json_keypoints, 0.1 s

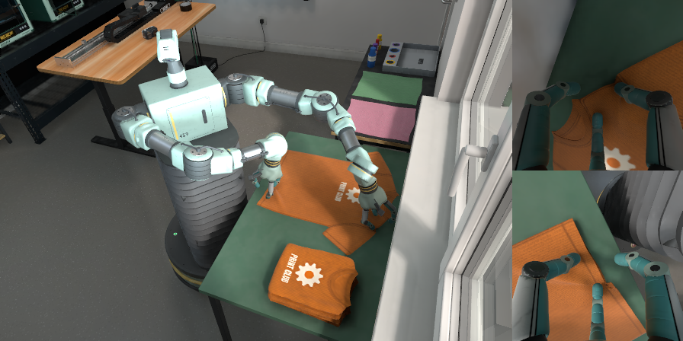R 331 186 20, -15 -14 -98, -94 31 10, 58, tips 0 -38 147, 32 18 147, -32 18 146. L 668 461 23, 25 23 -94, 23 -96 -17, 58, tips 0 37 147, 33 -19 147, -32 -19 147. Base. Camera 1298 -212 1094, -69 26 -68, 42 90 -9
{"right": {"points": [349.2, 202.4, 137.2, 367.6, 173.6, 15.7, 293.8, 197.9, 23.9], "thumb": [0.0, -37.5, 146.6], "index": [32.1, 18.4, 146.6], "middle": [-31.8, 18.4, 146.0]}, "left": {"points": [637.4, 433.3, 135.6, 677.0, 423.2, 16.2, 658.9, 498.2, 29.5], "thumb": [0.0, 36.7, 146.5], "index": [32.6, -18.8, 146.6], "middle": [-32.1, -18.6, 146.6]}, "base": [0.0, 0.0, 0.000]}

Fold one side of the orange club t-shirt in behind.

{"right": {"points": [349.4, 201.6, 134.1, 368.7, 172.2, 12.6, 293.1, 197.2, 21.0], "thumb": [0.0, -38.5, 146.2], "index": [31.7, 18.4, 146.3], "middle": [-33.4, 19.1, 146.6]}, "left": {"points": [637.7, 433.8, 132.3, 677.2, 422.8, 12.6, 658.7, 499.7, 26.4], "thumb": [0.0, 38.6, 146.4], "index": [33.3, -18.9, 147.1], "middle": [-32.5, -18.7, 146.7]}, "base": [-0.1, 0.0, 0.000]}
